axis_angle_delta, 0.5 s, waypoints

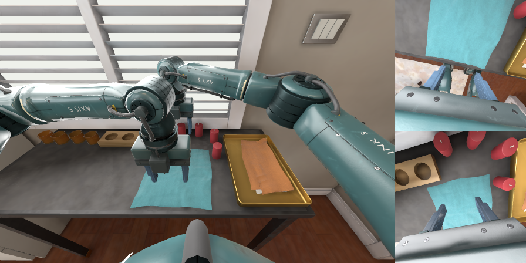R 501 68 138, 0 -1 -100, -1 -100 1, 68. L 309 70 139, 0 -1 -100, -1 -100 1, 68. Base. Head 0 38. Camera 116 1 436, 79 0 -62, 0 -100 0

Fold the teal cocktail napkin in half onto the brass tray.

right position: 0.0 0.0 0.0; rotation: 0.82 -0.52 0.25 0.1
left position: 0.0 0.0 0.0; rotation: 0.99 -0.13 0.00 0.1
base: 0.0 1.1 0.0
head: -0.2 0.1
